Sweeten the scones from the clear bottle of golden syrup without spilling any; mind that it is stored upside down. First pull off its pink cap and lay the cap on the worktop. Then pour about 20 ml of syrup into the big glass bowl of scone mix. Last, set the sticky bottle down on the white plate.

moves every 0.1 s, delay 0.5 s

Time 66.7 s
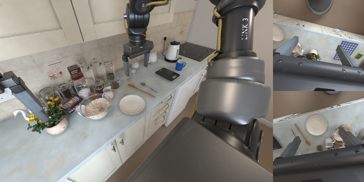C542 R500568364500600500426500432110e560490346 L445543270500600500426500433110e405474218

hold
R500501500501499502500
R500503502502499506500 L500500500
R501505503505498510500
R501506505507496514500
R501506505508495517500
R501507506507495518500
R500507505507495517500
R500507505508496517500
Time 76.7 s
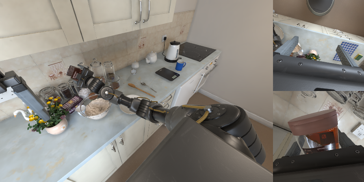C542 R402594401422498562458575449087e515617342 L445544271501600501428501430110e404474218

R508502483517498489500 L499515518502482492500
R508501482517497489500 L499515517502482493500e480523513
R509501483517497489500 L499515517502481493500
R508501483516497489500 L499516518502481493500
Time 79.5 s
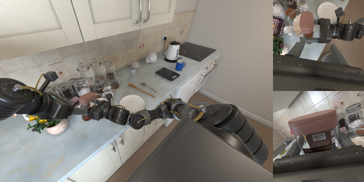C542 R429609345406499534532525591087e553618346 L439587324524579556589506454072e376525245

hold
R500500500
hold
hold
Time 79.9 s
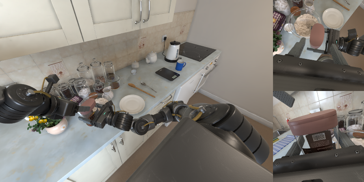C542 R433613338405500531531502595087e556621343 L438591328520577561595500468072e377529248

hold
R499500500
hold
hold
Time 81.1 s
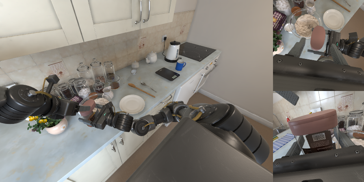C542 R433613337405500530530500595087e556621343 L438592329519577561595500470072e377530248

L502507504
L501503502
hold
hold
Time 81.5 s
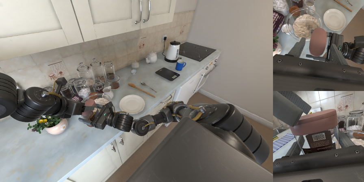C542 R433613337405500530530500595087e556621343 L440598334519577561595500470072e379535253

L500500499500500500460
L500500499500500500460
L500500500500500500460
L500500500500500500460
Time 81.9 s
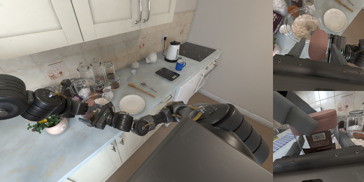C542 R433613337405500530530500595087e556621343 L440602337519577561595500470072e381538255

L500500500500500500460
L500500500500500500490
L500500500500499500490
L500500500500499500490
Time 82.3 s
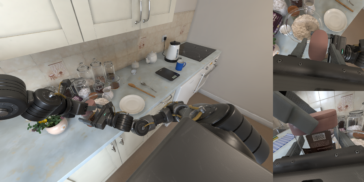C542 R433613337405500530530500595087e556621343 L440602336519577561595500470056e381538255

hold
hold
hold
hold
L500498500
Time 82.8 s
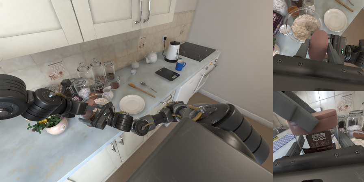C542 R433614337405500530530500595087e556621343 L440602337519577561595500470049e381538255

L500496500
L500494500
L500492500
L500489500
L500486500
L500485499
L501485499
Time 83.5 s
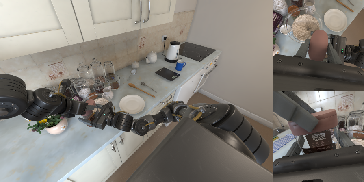C542 R433613337405500530530500595087e556621343 L440601337519577561595500470049e381538255

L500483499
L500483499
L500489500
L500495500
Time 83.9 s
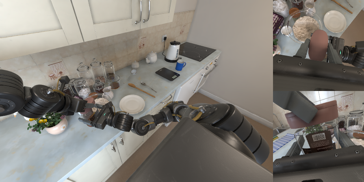C542 R433613337405500530530500595087e556621343 L440597337519577561596500471050e381535254

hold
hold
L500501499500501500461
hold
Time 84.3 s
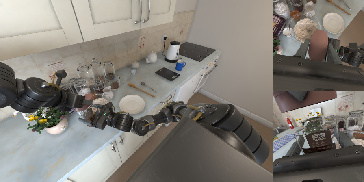C542 R433613337405500530530500595087e556621343 L440591337519577561596500471050e382531254

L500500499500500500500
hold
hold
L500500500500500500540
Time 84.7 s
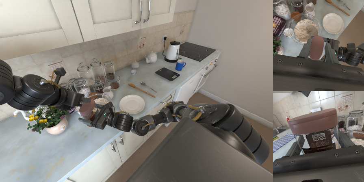C542 R433613337405500530530500595087e556621343 L440590337519577561596500471039e382530253

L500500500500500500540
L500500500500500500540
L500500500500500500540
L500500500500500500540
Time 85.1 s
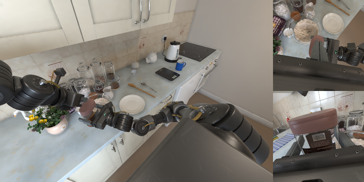C542 R433613337405500530530500595087e556621343 L440590337519577561595500470000e382530253

L500499499500500500527
hold
hold
L500502500
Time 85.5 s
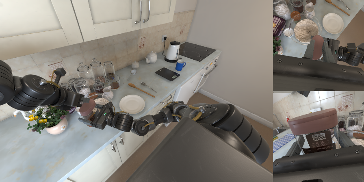C542 R433613337405500530530500595087e556621343 L440590337519577561595500470031e382530253

L500507500
L501513500
L501518500e499508502
L500519500e498511502
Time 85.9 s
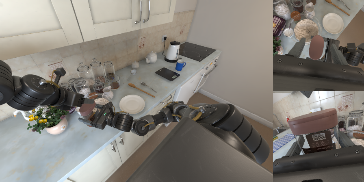C542 R433613337405500530530500595087e556621343 L440590337519577561595500470072e382530253

L500518499e498512502
L500515499
L500510499
L500506499
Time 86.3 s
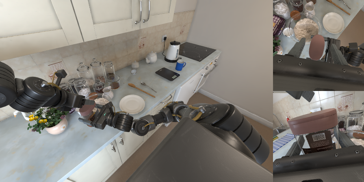C542 R433613337405500530530500595087e556621343 L440592337519577561595500470072e381532254

hold
hold
L500500499500500500460
L500500500500500500460
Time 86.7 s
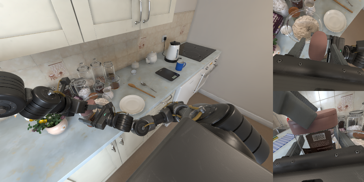C542 R433614337405500530530500595087e556621343 L440600337519577561595500470072e381537255

L500500500500500500460
L500500500500500500460
L500500500500500500460
L500500500500500500490
L500500499500500500490
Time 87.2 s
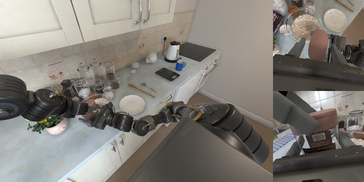C542 R433614337405500530530500595087e556621343 L440602336519577561595500470072e381538255

L500500499500500500490
hold
L500500500
hold
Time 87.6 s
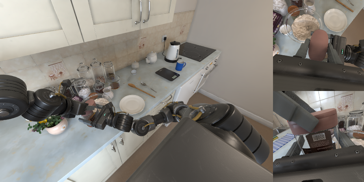C542 R433614337405500530530500595087e556621343 L440602337519577561595500470049e381538255

hold
L501498500
L501496500
L500494500
L500492500
L500491500
L500490499
L500488499
L500484500
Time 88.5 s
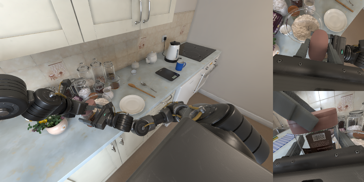C542 R433614337405500530530500595087e556621343 L440601337519577561595500470049e381538255

L500481500
L501482500
L501489500
hold
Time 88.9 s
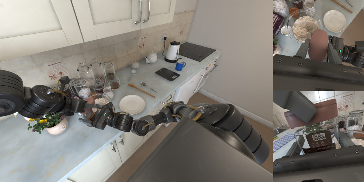C542 R433614337405500530530500595087e556621343 L440598337519577561595500470049e381535254

L500500499
hold
hold
hold
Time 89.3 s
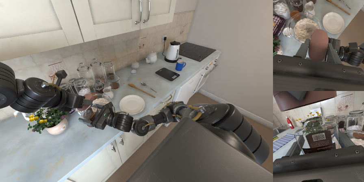C542 R433614337405500530530500595087e556621343 L440591337519577561595500470049e382531254

L494500491500499500500
L487502480500498500500
L478506468500497500500
R499499499 L472512460500496500500
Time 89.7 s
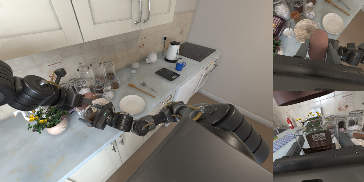C542 R433614337405500530530500595087e557621343 L440590337519577561595500470049e382530253

R499497503500501500500 L470521461500495500500e474512468
R498495510500503500500 L472530466500494500500e477519472
R497493518500505500500 L476540476500494500500e481529479
R496491524500506500500 L479546483500494500500e485536485
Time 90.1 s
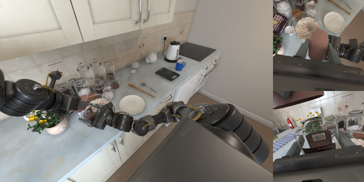C542 R433614337405500530530500595087e556621343 L437591331518577562596500472049e379530250

R495489531500507500500 L480550488499494500500e488540486
R494488536500509500500 L481551489500495500500e489542485
R493489538500510500500 L482551490500495500500e491544484
R493490538500510500500 L483551490500494500500e494544484
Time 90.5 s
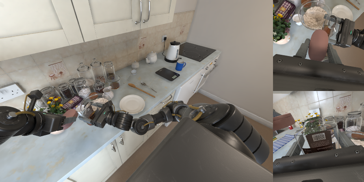C542 R433612340406500533533500594087e556621344 L425600317513576563598500479049e368535238

R493490539500510500500 L485546492500495500500e496540484
R494492539500510500500 L488542494501496500500e498536484
R495493534500509500500 L492534496501497500500
R496495527500507500500 L495529497
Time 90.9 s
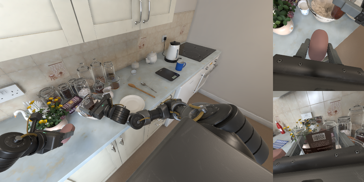C542 R430609353410500543543500590087e553619346 L417622311508577563599500487049e363551232

R497495520500505500500 L497524499500499500500
R498497515500504500500 L498523500
R500498508 L499523500
L499523500
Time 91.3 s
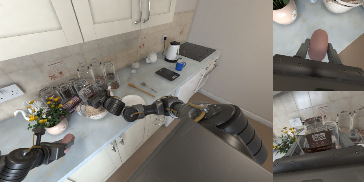C542 R427605370417500555555500583087e547616349 L411640309504577564600500494049e361567225

L499520501
L500516501
R500500500 L501512501
R500500500 L501508501
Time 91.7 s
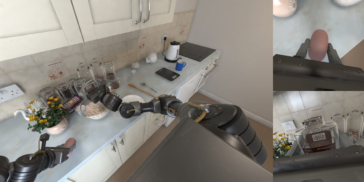C542 R426603378421500561561500579087e543615350 L410651308503577564600500495049e362577222

L500505500500499500500
hold
hold
hold
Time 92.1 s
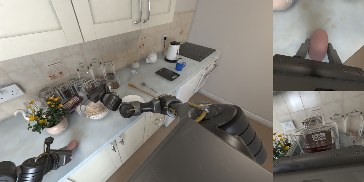C542 R426603378421500561561500579087e543615350 L409659309503577564600500495049e363583221

hold
L500499500500500500523
hold
hold
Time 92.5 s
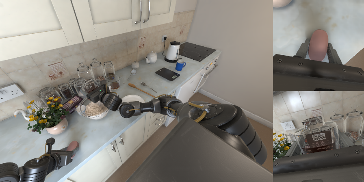C542 R426603378421500561561500579087e543615350 L409661309503577564600500496049e364585221

hold
hold
hold
hold
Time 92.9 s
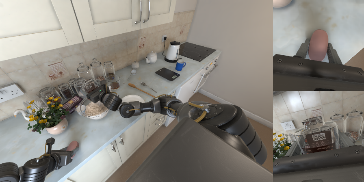C542 R426603378421500561561500579087e543615350 L409660309503577564600500496050e364585221

hold
R500499500492500506500 L500490497
R500499500483500513500 L500479493
R500499499472500522500e500507494 L499466487e490473494
R500500499463500529500 L498459480e488467491
R500499499457500533500 L496457473e486465484
R501500499456500533500 L495461468e487468478
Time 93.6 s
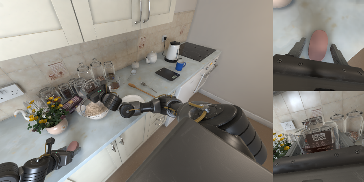C542 R426603378421500561561500579087e543615350 L409660309503577564600500496072e364585221

R501499499456500533500 L493465463e488469472
R500499499456500533500 L492467462e489471468
R500499500456501533500 L493472465e491475469
R500499500456501533500 L494477471e494479473
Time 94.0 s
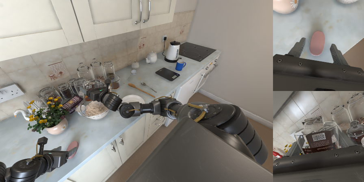C542 R426603378421500561554545571087e543618347 L409648304503577564600500496072e360576218

R501500500456500534500 L496483478e496483480
R501500500457500534500 L497488485e497489485
R500499500456500534500 L499494492e500493493
R500500500456500533500 L500498497e499496498
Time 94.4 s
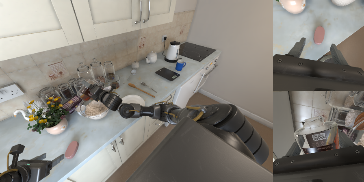C542 R426603378421500561519595524087e543623342 L406632290503576564600500496072e355563207

R500500500456500533500
R500500500456500533500
R500499499457500533500
R501499499457500533500
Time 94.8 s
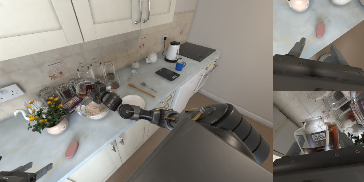C542 R426603378421500561471589463087e541629335 L404625280503577564600500496072e353556198

R501500499456500534500
R500499500456500534500e490508481
R500500500456500534500
R500499500459500531500
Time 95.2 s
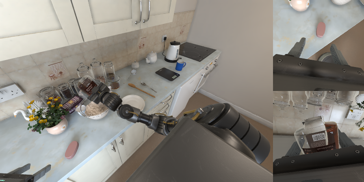C542 R426603378421500561442529424087e538635327 L404624280503577564600500496072e353555198

R500500500474500520500
R500499500490500508500
hold
hold
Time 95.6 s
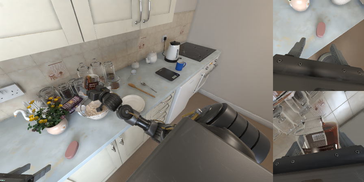C542 R426603378421500561446452430087e534639318 L404624280503577564600500496072e353555198

hold
hold
hold
hold
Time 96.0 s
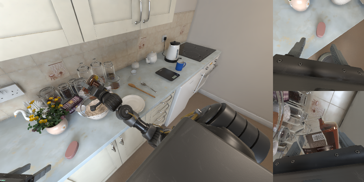C542 R426604378421500561467416457087e530641313 L404625280503577564600500496072e353555198

hold
hold
hold
hold
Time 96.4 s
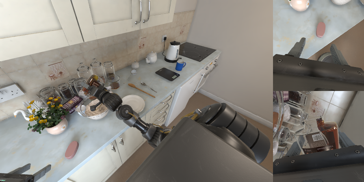C542 R426604378421500561467416457087e530641312 L404625280503577564600500496072e353555198

hold
hold
hold
hold
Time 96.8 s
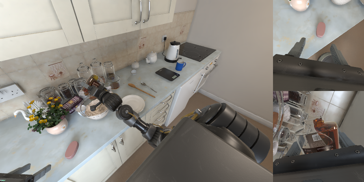C542 R426604378421500561466416457087e530641313 L404625280503577564600500496072e353555198

hold
hold
hold
hold
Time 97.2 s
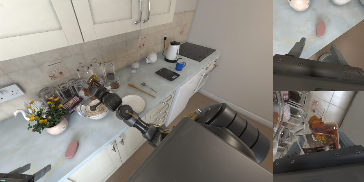C542 R426604378421500561466416457087e530641313 L404625280503577564600500496072e353555198

hold
hold
hold
hold
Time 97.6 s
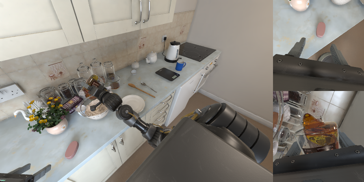C542 R426604378421500561466416457087e530641313 L404625280503577564600500496072e353555198

hold
hold
hold
hold
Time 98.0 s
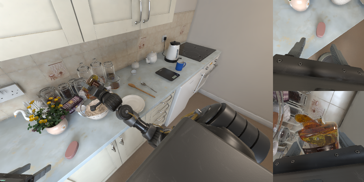C542 R426604378421500561466416457087e530641313 L404625280503577564600500496072e353555198

hold
hold
hold
hold
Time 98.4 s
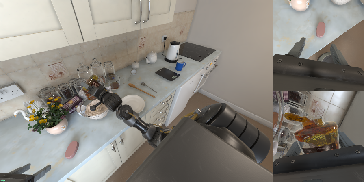C542 R426604378421500561466416457087e530641313 L404625280503577564600500496072e353555198

hold
hold
hold
hold
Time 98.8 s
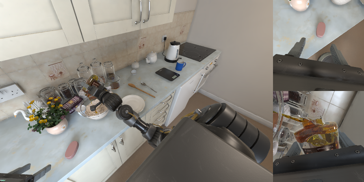C542 R426604378421500561466416457087e530641313 L404625280503577564600500496072e353555198

hold
hold
hold
hold
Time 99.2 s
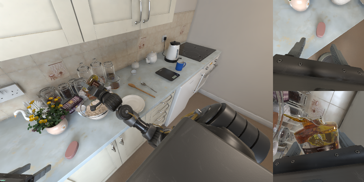C542 R426604378421500561466416457087e530641313 L404625280503577564600500496072e353555198

hold
hold
hold
hold
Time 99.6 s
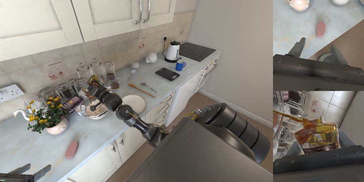C542 R426604378421500561466416457087e530641313 L404625280503577564600500496072e353555198

hold
hold
hold
hold
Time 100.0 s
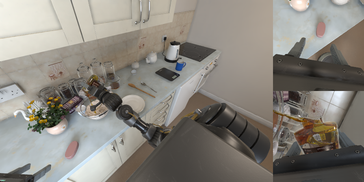C542 R426604378421500561466416457087e530641313 L404625280503577564600500496072e353555198

hold
hold
hold
hold
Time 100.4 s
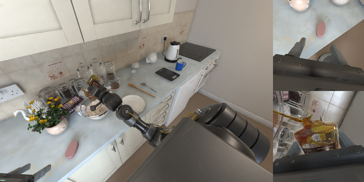C542 R426604378421500561466416457087e530641313 L404625280503577564600500496072e353555198

hold
hold
hold
hold
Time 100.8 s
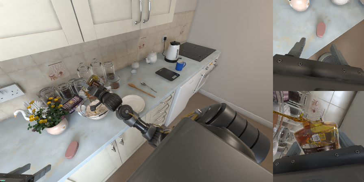C542 R426604378421500561466416457087e530641313 L404625280503577564600500496072e353555198

hold
hold
hold
hold
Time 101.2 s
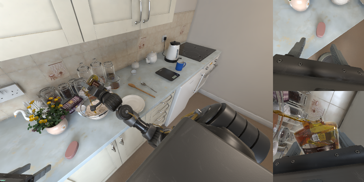C542 R426604378421500561466416457087e530641313 L404625280503577564600500496072e353555198

hold
R500499499498500502500
R500499499496500503500
R500500500495500503500
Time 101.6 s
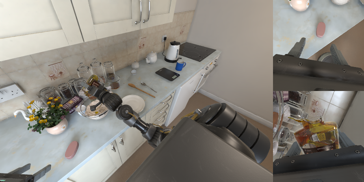C542 R426604378421500561467416457087e530641313 L404625280503577564600500496072e353555198

R501500500495500503500
R501499500496500504500
R500499500496500504500
R500500500495500504500
